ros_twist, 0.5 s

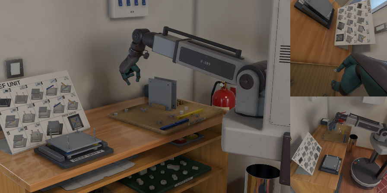R 666 -181 216, -7 -48 -88, 78 52 -34, 12, tips 15 26 122, 15 69 123, 6 36 87, -9 31 78, -19 32 70. Base. Camera -214 1448 627, 43 -86 -25, -90 -45 -1

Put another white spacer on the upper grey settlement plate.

twist: {linear: {x: -0.079, y: -0.259, z: 0.014}, angular: {x: 0.41, y: -0.26, z: -1.04}}
gripper: {position: 0.012}
thumb: {thumb_x: 0.000, thumb_y: 0.000, thumb_z: 0.000}
index: {index_x: 0.000, index_y: 0.000, index_z: 0.000}
middle: {middle_x: 0.000, middle_y: 0.000, middle_z: 0.000}
ring: {ring_x: 0.000, ring_y: 0.000, ring_z: 0.000}
little: {little_x: 0.000, little_y: 0.000, little_z: 0.000}
cmd_vel: {linear: {x: 0.000, y: 0.000}, angular: {z: 0.000}}
